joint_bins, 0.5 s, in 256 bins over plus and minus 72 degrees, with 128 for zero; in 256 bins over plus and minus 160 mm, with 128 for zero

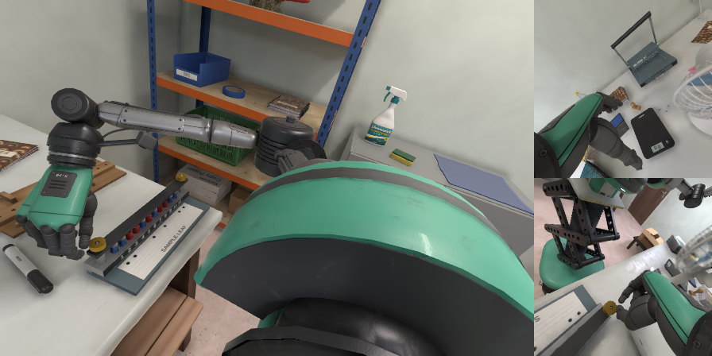R joints 76 71 -64 101 120 -89 -85, 433 -272 840, -2 1 -100, -39 92 2, 0, tips 15 38 121, 17 57 122, 6 44 70, -10 40 62, -21 39 56. L joints 104 53 -45 106 73 -109 41, 515 242 1132, 0 0 -100, -100 0 0, 96, tips 15 12 123, 21 -106 124, 4 -106 125, -13 -107 122, -28 -104 102. Torso joints 164. Base. Head -72 30. Camera 129 -86 1224, 15 -82 -55, -93 -31 22

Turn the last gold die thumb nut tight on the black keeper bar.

123 142 130 136 132 130 122 51 126 118 130 127 133 129 128 128 130 128 128 130 128 128 129 129 127 128 128 128 127 129 255 128 128 128 128 128 128 128 128 128 128 128 128 128 128 128 128 128 128 128 128 128
